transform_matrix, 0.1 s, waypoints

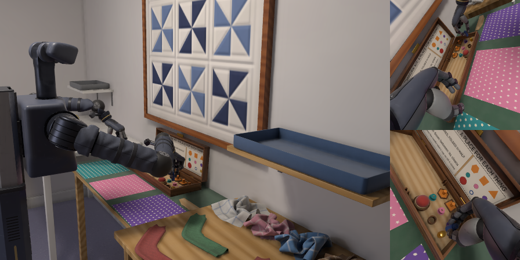R 596 11 88, 0 0 -100, 87 49 0, 8, tips 16 34 124, 23 56 125, 6 58 126, -10 43 56, -22 41 51. L 445 355 178, 0 0 -100, -72 70 0, 29, tips 14 -25 125, 24 -69 125, 7 -69 125, -10 -40 66, -21 -39 60. Base. Camera -215 -1473 705, 52 82 -23, 85 -53 1
right matrix: -0.486 0.874 -0.003 0.596 0.874 0.486 -0.003 0.011 -0.001 -0.004 -1.000 0.088; gripper: 0.008; thumb: 0.016 0.034 0.124; index: 0.023 0.056 0.125; middle: 0.006 0.058 0.126; ring: -0.010 0.043 0.056; little: -0.022 0.041 0.051
left matrix: -0.695 -0.719 0.004 0.445 -0.719 0.695 -0.002 0.355 -0.001 -0.004 -1.000 0.178; gripper: 0.029; thumb: 0.014 -0.025 0.125; index: 0.024 -0.069 0.125; middle: 0.007 -0.069 0.125; ring: -0.010 -0.040 0.066; little: -0.021 -0.039 0.060
base: 0.000 0.000 0.000

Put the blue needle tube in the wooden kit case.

right matrix: -0.472 0.882 -0.003 0.591 0.882 0.472 0.001 0.049 0.002 -0.002 -1.000 0.066; gripper: 0.000; thumb: 0.016 0.043 0.122; index: 0.023 0.053 0.124; middle: 0.006 0.052 0.124
left matrix: -0.696 -0.718 0.003 0.444 -0.718 0.696 -0.003 0.354 0.000 -0.004 -1.000 0.178; thumb: 0.015 -0.025 0.125; ring: -0.010 -0.041 0.065
